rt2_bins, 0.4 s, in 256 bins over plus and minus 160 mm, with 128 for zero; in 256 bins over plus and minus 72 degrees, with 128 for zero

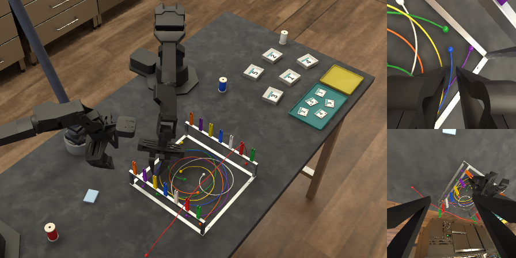R 292 -127 261, 20 27 -94, -49 86 14, 66. L 303 36 25, 3 -40 -92, -84 -50 19, 14. Camera 893 -696 1231, -36 58 -73, 84 55 3

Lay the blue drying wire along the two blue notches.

0 128 128 128 128 128 128 2 130 124 119 128 128 129 202
